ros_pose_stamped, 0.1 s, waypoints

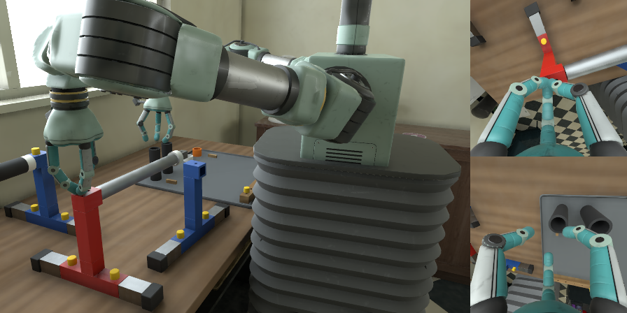R 611 -199 961, 2 20 -98, -60 -78 -18, 53, tips 0 -35 146, 30 17 146, -30 17 146. L 482 332 1016, 1 0 -100, 4 -100 0, 0, tips 0 5 145, 6 -3 145, -3 -4 145. Base. Camera 50 830 1280, 25 -91 -32, -96 -27 2
right_pose: {position: {x: 0.6112, y: -0.1986, z: 0.9611}, orientation: {x: -0.943, y: 0.316, z: 0.022, w: 0.100}}
right_gripper: {position: 0.0534}
right_thumb: {thumb_x: 0.0000, thumb_y: -0.0348, thumb_z: 0.1463}
right_index: {index_x: 0.0300, index_y: 0.0171, index_z: 0.1460}
right_middle: {middle_x: -0.0303, middle_y: 0.0172, middle_z: 0.1461}
left_pose: {position: {x: 0.4819, y: 0.3318, z: 1.0163}, orientation: {x: 1.000, y: 0.022, z: 0.004, w: 0.001}}
left_gripper: {position: 0.0000}
left_thumb: {thumb_x: 0.0000, thumb_y: 0.0047, thumb_z: 0.1450}
left_index: {index_x: 0.0062, index_y: -0.0027, index_z: 0.1452}
left_middle: {middle_x: -0.0034, middle_y: -0.0042, middle_z: 0.1451}
base: {forward: 0.0000, left: 0.0000, turn_left: 0.000}

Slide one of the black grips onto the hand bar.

right_pose: {position: {x: 0.6267, y: -0.2087, z: 0.9466}, orientation: {x: -0.949, y: 0.314, z: 0.001, w: 0.000}}
right_thumb: {thumb_x: 0.0000, thumb_y: -0.0344, thumb_z: 0.1468}
right_index: {index_x: 0.0294, index_y: 0.0166, index_z: 0.1465}
right_middle: {middle_x: -0.0289, middle_y: 0.0167, middle_z: 0.1466}
left_pose: {position: {x: 0.4815, y: 0.3332, z: 1.0072}, orientation: {x: 1.000, y: 0.028, z: 0.000, w: -0.003}}
left_gripper: {position: 0.0479}
left_thumb: {thumb_x: 0.0000, thumb_y: -0.0245, thumb_z: 0.1222}
left_index: {index_x: -0.0298, index_y: 0.0170, index_z: 0.1088}
left_middle: {middle_x: 0.0316, middle_y: 0.0179, middle_z: 0.1078}
base: {forward: -0.0005, left: -0.0002, turn_left: 0.000}
